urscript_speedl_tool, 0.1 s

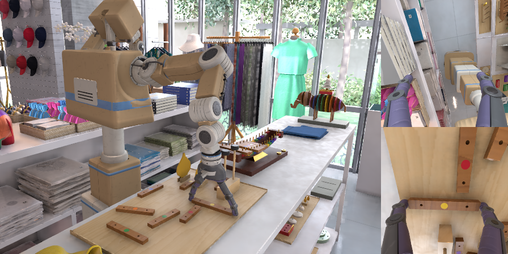R 72 479 879, 5 100 7, -83 0 56, 126, tips 0 -80 143, 0 78 144. L -300 243 1795, 0 100 0, 72 0 -69, 126, tips 0 75 146, 0 -74 147. Base. Camera 498, 0 25 97, 100 -1 0

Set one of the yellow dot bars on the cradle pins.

speedl(in_tool([0.000, 0.000, 0.000, 0.00, 0.00, 0.00]), a=5) # right
rq_move(7) # right
set_thumb([0.000, 0.103, 0.035]) # right
set_index([0.000, -0.166, 0.040]) # right
speedl(in_tool([0.000, 0.000, 0.000, 0.00, 0.00, 0.00]), a=5) # left
rq_move(0) # left
set_thumb([0.000, 0.000, 0.000]) # left
set_index([0.000, 0.000, 0.000]) # left
set_base([0.000, 0.000, 0.00])
